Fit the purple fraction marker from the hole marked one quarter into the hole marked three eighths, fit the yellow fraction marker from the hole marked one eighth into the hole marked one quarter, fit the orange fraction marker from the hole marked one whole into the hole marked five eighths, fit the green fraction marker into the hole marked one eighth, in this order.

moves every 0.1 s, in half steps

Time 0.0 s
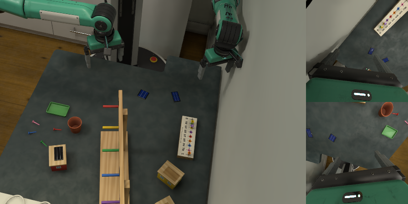C554 R478754475500600501407500464110e387700494 L582759473501600500407501463110e597738559

R500498503500500500497 L500498503
R507496498 L498494506496500499500
R516494492497502500490 L490484510488498499500
R533490480496506502500 L481472518480496497500
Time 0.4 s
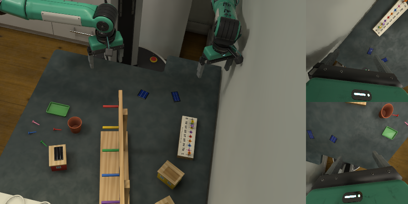C554 R479754474500600500407500464097e389700493 L581758474501600497407500463110e597739560

R553484468494510501488 L473460525471496495500
R570480456493514499500 L465454529465496496500
R579476448492516501489 L464452530464496494500
R585476447492516501500 L464450530464494494500
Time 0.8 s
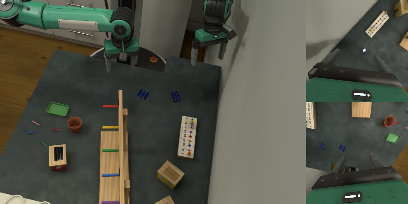C554 R495750463499600495403498475074e403705485 L573747480506595470408493460110e596743570

R586476448490516500488 L464448530464494494500
R588474449490516500500 L464448530464496494500
R588474452490516500488 L464448530464496494500
R590474456491516498500e592488463 L464448530464494494500
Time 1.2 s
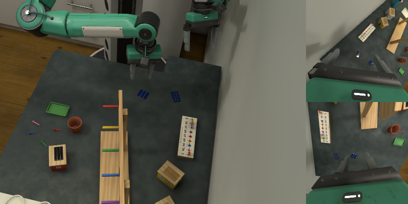C554 R511746453498599490401496485050e423707477 L566737485511585449409487460110e594747579

R592474457491516498488e592476463 L463446532462494493500
R590474459491516498500 L463446532462496493500
R592474463490516497489 L463446532464496494500
R594474467490514497500 L468454528470496497500
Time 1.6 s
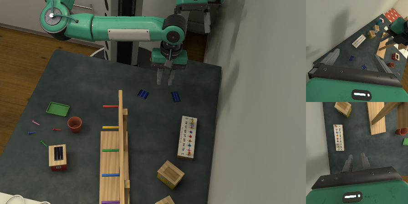C554 R533740443497599484400497499027e443702471 L557725492517565426410479461110e592749587

R593474471490514497500 L477466520477496497500
R597474474491516498500 L486480512487498497500
R595474475491516498500e597456489
R590476479490514497500e589454493
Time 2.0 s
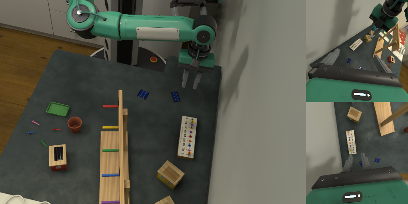C554 R554735437496597478401498511027e464696468 L555721494519559421410477462110e590750589

R578478482491512495500e579468503
R557484489494508498500
R538488494
R520494498
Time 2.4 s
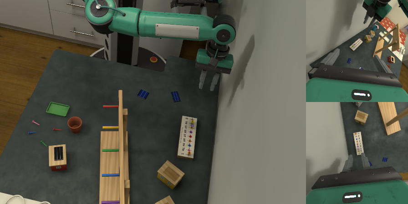C554 R566732434495597475401499516027e478690469 L555721494519559421410477462110e590750589

R506496499
hold
hold
hold
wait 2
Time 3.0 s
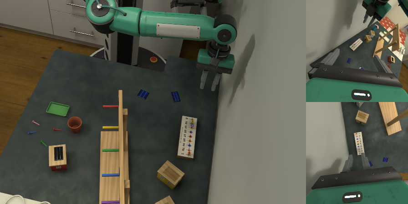C554 R566732434495597475401499515027e479690469 L555721494519559421410477462110e590750589

R498498503 L498498503
hold
L498498503
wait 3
R498502503e502508501 L499504502e508504496
R498512503e502516501 L499512502e508512496
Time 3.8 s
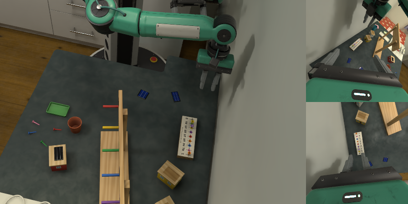C554 R566733434496597475401499515027e478690469 L555722495519559421410478462110e591751589

R499524502e502526501 L499522502e504524498
R499532502e503532500 L499532502e501534498
R499540502e502540501 L499542502e502540501
R499546502e502544501 L499548502e504542508
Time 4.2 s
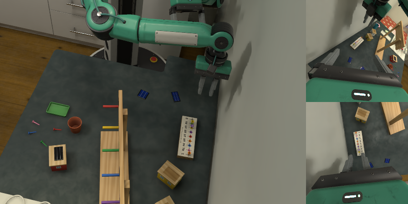C554 R566739434495597475401499515027e478697470 L555729495519559421410477462110e591757590

R499546502e502544501 L499546502e504540508
R499540502e502540501 L498542503e503540502
R499538502e500540500 L498540503e501540498
R499538502e500540500 L499540502e501542498
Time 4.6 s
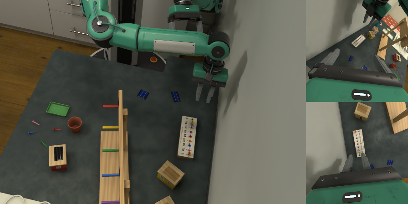C554 R566750434495597475401499515027e478706470 L555740495519559421410477462110e592766591

R499536502e503540500 L499536502e500542497
R499538502e502540501 L499538502e501540498
R499538502e502540501 L499538502e501540498
R499536502e502540501 L499538502e501540498
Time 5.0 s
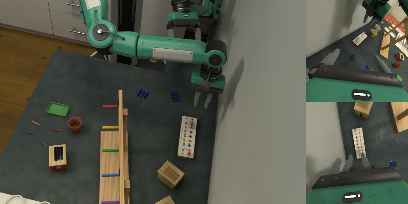C554 R566759434495597475401499515027e478715470 L555748495519559421410477462110e592774591

R499538502e502540501 L499538502e501540498
R499538502e502540501 L499538502e501540498
R499536502e500540500 L499538502e501540498
R499538502e500540500 L499538502e500540500
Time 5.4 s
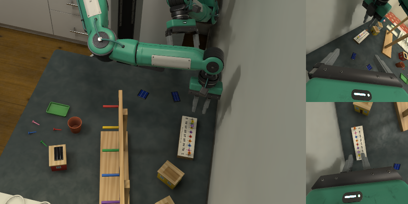C554 R566767434496597475401500515027e478724470 L555757495519559421410477462110e592783591

R499538502e500540500 L499538502e501540498
R499538502e502540501 L499538502e501540498
R499536502e503540500 L499536502e501540496
R500536503e500540500 L499536502e500540497
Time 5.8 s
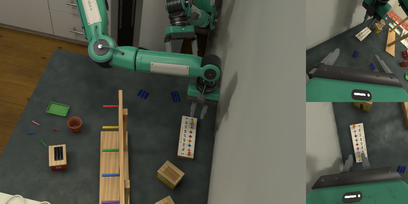C554 R566776434495597475401499515027e478732470 L555765495519559421410477462110e591792591

R500538503e500540500 L499538502e501540498
R499538502e500540500 L499540502e502540501
R499536502e500540500 L499538502e501540498
R499538502e500542500 L499538502e501542498
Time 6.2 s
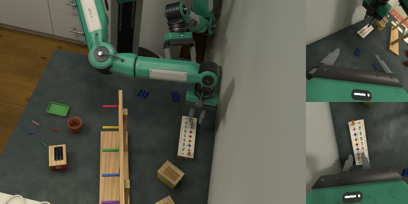C554 R566785434496597475401499515027e478741470 L555774495519559421410477462110e591800591

R499538502e500542500 L499538502e501542498
R499534502e501540498 L499534502e499540494
R499524502e501534498 L499524502e499538489
R499512502e501522498 L499512502e500524490
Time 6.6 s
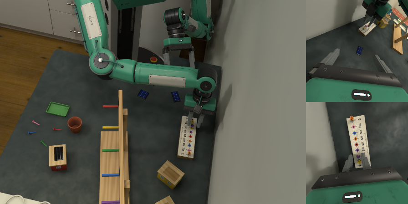C554 R566791434496597475401500515027e478749469 L555780495519559421410478462110e591809589

R499504502 L499504502
hold
hold
hold
hold
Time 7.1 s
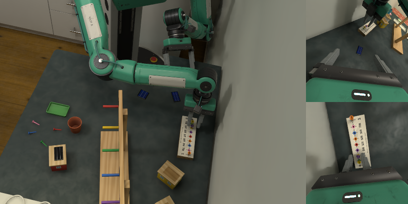C554 R566792434495597475401499515027e479750469 L555781495519559421410477462110e591810589

R496508502
R495518503
R495520503501502498500
R496514502
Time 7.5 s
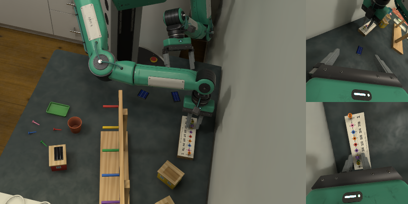C554 R565794435495597475401499515027e478751470 L555781495519559421410477462110e591810589

R496506502
hold
hold
R499500502500500500473
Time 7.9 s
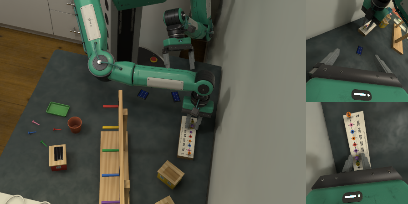C554 R565796435496597475401500516027e477752470 L555781495519559421410477462110e591810589

hold
hold
hold
hold
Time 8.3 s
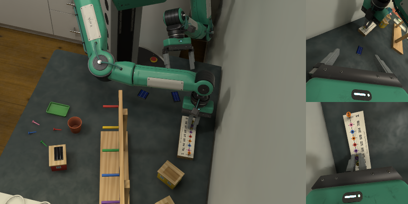C554 R565796435496597475401500516011e477752470 L555781495519559421410477462110e591810589

hold
hold
hold
R499494502499500502500
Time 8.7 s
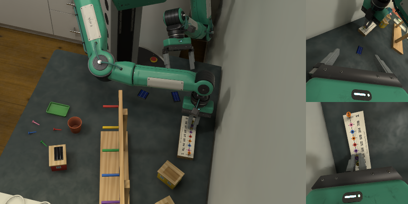C554 R565796435496597475401500516011e477752470 L555781495519559421410477462110e591810589

R499488502
R499480502499500502500
R498476499
R497478490499500502500
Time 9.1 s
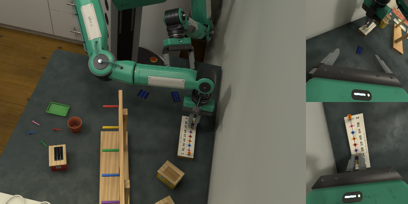C554 R565793435494597475401499516011e478750469 L555781495519559421410477462110e591810589

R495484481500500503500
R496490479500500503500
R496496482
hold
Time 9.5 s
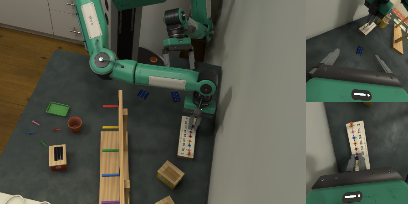C554 R564791431493597475401497516011e479748469 L555781495519559421410477462110e591810589

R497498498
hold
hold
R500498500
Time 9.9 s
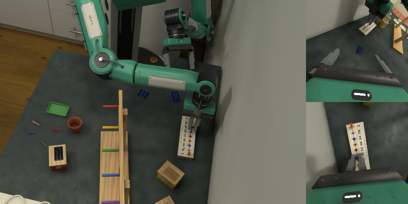C554 R564791430493596475401497516011e479747469 L555781495519559421410477462110e591810589

hold
hold
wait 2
R498498503506500499500
R499496504511500499500
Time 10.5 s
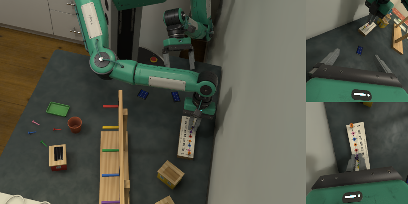C554 R564791430493597475401497516011e479747469 L555781495519559421410477462110e591810589

R499494504520500498500
R499494504525500497500
R500496503521500496500
R499496502514500495500
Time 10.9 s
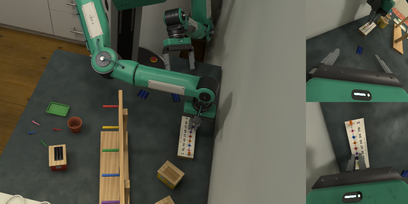C554 R564790430495599491401497516011e481746469 L555781495519559421410477462110e591810589

R499496502507500498500
hold
R499498502502500501500
hold
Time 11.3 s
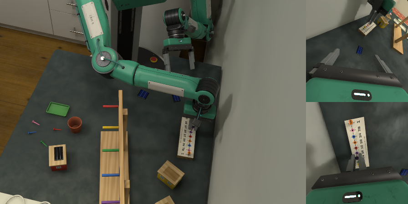C554 R564790430496600495401497516011e482746469 L555781495519559421410477462110e591810589

hold
hold
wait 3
R498506503
R498512503
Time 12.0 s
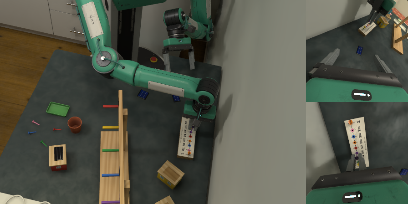C554 R564790430496600495401496516011e482746469 L555781495519559421410477462110e591810589

R499514502
R499512502
R500510503
R499508502
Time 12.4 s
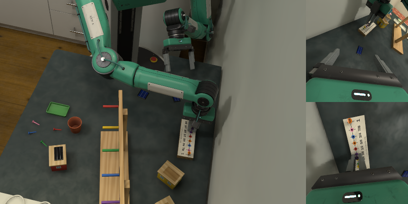C554 R564793430496600495401496516011e481747469 L555781495519559421410477462110e591810589

hold
hold
hold
hold
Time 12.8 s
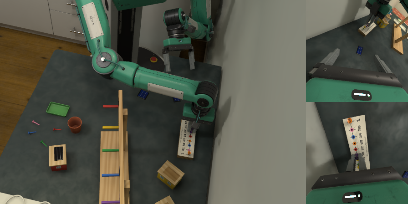C554 R564794430496600495401497516011e481748470 L555781495519559421410477462110e591810589

hold
hold
hold
hold
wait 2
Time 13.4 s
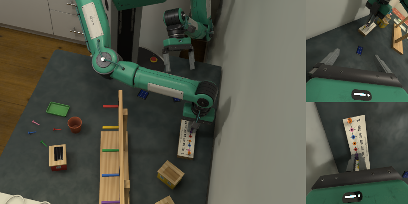C554 R564794430496600495401497516011e481748470 L555781495519559421410477462110e591810589

hold
R499502502
R499508502
R499510502e505512507
R499510502
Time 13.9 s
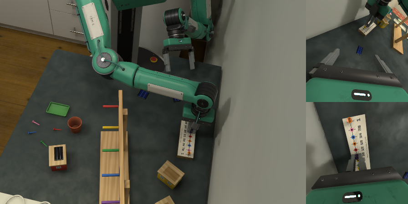C554 R564796430496600495401497516011e482749470 L555781495519559421410478462110e591810589

R499504502
R499500502
hold
hold
R499500502500500500515
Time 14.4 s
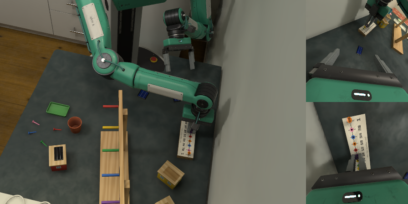C554 R564796430496600495401496516014e482749470 L555781495519559421410477462110e591810589

hold
hold
hold
R499490504
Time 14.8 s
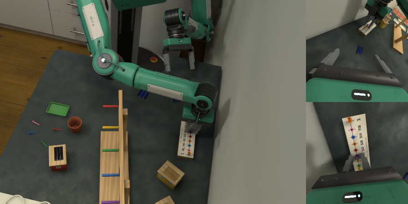C554 R564796430496600495401496516026e482749470 L555781495519559421410477462110e591810589

R499478504498500499500
R500472516491500498500
R503478538477500500500
R506486548470500499500
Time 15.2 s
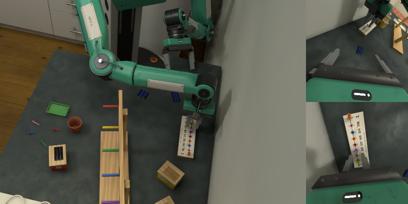C554 R565792435496599484401499516026e479749469 L555781495519559421410477462110e591810589

R505494539476500499500
R503498522487500500500
R500498510494500501500
hold
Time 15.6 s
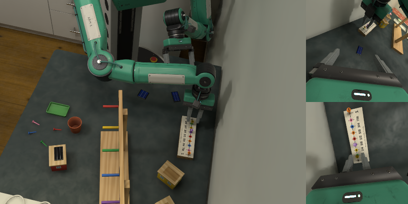C554 R565791440496597475401500516026e477751469 L555781495519559421410477462110e591810589

R499498502
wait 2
R499508502
R499516502
R499518502499500502500
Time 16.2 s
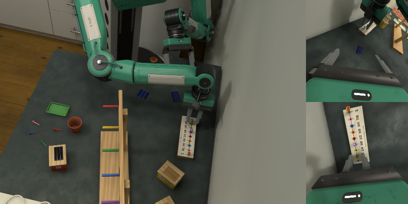C554 R565793440496597475401500516026e477752470 L555781495519559421410477462110e591810589

R499514502
hold
R499502502
R499498502500500500474
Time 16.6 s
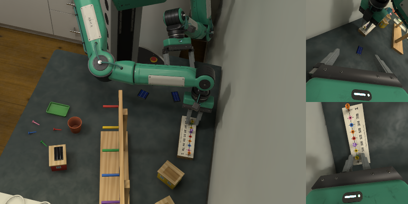C554 R565795440495597475401499516026e477752470 L555781495519559421410477462110e591810589

R499498502
hold
hold
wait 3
R499494502498500499500
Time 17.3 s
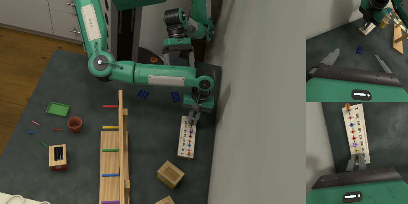C554 R565795440495597475401499516011e477752470 L555781495519559421410477462110e591810589

R499490502
R499482502
R500476500
R497476490e506494499
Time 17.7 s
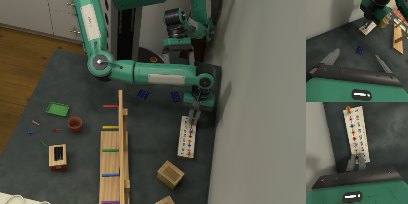C554 R565792440496596474401500516011e477751469 L555781495519559421410477462110e591810589

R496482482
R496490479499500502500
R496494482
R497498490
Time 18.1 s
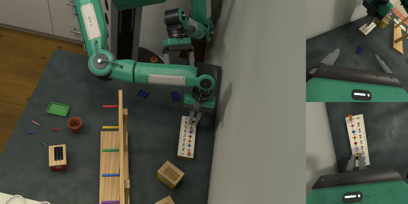C554 R565790435495596474401499516011e478750469 L555781495519559421410477462110e591810589

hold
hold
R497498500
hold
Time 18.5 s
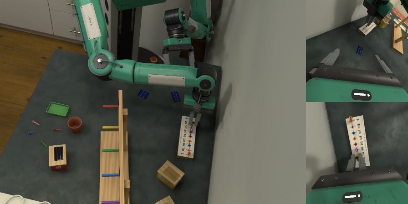C554 R565790435495596474401499516011e478749469 L555781495519559421410477462110e591810589

hold
hold
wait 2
R500498503506500499500
R500496503511500499500
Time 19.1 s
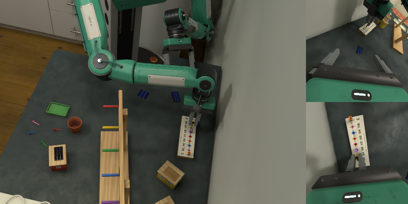C554 R565790435495597476401499516011e478749469 L555781495519559421410477462110e591810589

R499494502521500496500
R498494503526500495500
R498496503522500497500
R500496503514500498500
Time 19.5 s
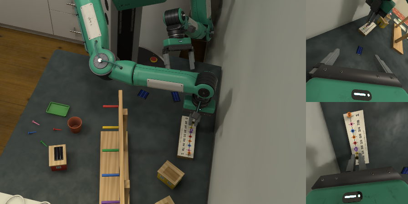C554 R565790435498600492401499515011e479749469 L555781495519559421410478462110e591810589

R500496503508500499500
hold
hold
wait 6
R499504502
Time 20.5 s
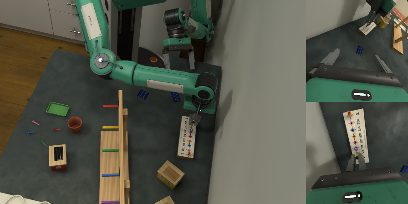C554 R565789435498600495401499515011e480748469 L555781495519559421410477462110e591810589

R499512502
R499514502
R499512502
R499510502
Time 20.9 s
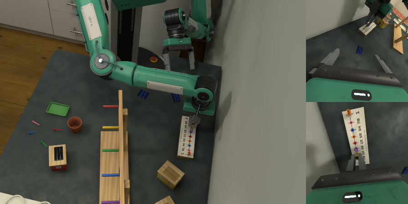C554 R565792435498600495401499515011e480749470 L555781495519559421410477462110e591810589

R499508502
R499504502
hold
hold
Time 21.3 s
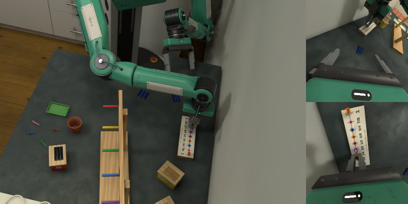C554 R565794435498600495401499515011e480750470 L555781495519559421410477462110e591810589

hold
R499502502
R499508502
R499510502
R499508502
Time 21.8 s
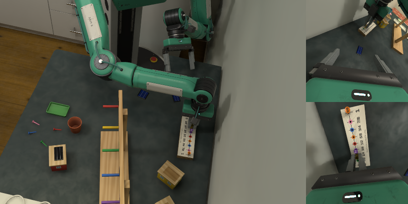C554 R565795435498600495401499515011e479751470 L555781495519559421410477462110e591810589

hold
R499500502
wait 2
R499498502501500498515
hold
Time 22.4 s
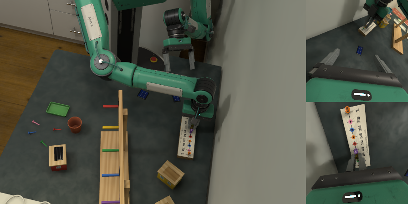C554 R565795435498600495401499515011e479751470 L555781495519559421410477462110e591810589

R499498502500500500500
hold
R499492502
R499482502
